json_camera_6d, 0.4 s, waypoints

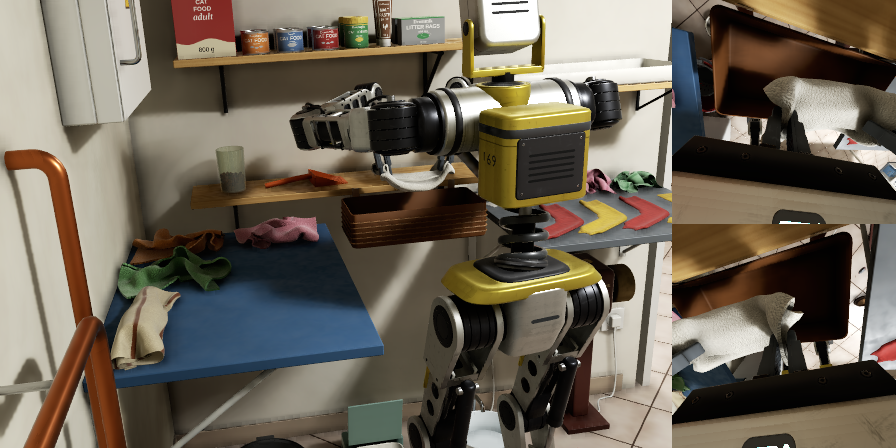R 291 -155 1824, -14 95 27, 98 8 20, 10. L 131 -139 1803, 24 91 33, 96 -28 8, 9. Base. Camera 588, -5 -95 -31
{"right": {"position": [0.291, -0.155, 1.824], "rotation": [-0.165, -0.295, 0.941, 0.977, 0.084, 0.197], "gripper": 0.010}, "left": {"position": [0.131, -0.139, 1.803], "rotation": [-0.168, -0.295, 0.941, 0.956, -0.280, 0.084], "gripper": 0.009}, "base": [0.000, 0.000, 0.000]}

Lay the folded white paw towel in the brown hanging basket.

{"right": {"position": [0.289, -0.064, 1.873], "rotation": [-0.144, -0.303, 0.942, 0.982, 0.073, 0.173], "gripper": 0.006}, "left": {"position": [0.129, -0.048, 1.853], "rotation": [-0.156, -0.302, 0.940, 0.963, -0.260, 0.077], "gripper": 0.005}, "base": [0.000, 0.000, 0.000]}
